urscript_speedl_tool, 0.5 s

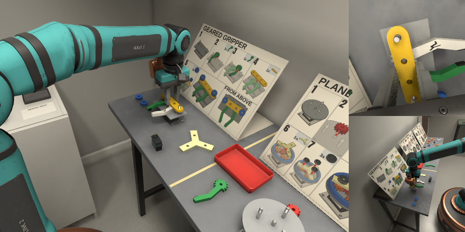R 6 491 739, 0 100 0, -84 0 -54, 27. Camera 568, 2 61 79, 100 -3 0

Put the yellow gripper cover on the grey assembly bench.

speedl(in_tool([-0.039, 0.043, -0.073, 0.00, 0.00, 0.00]), a=5)
rq_move(216)
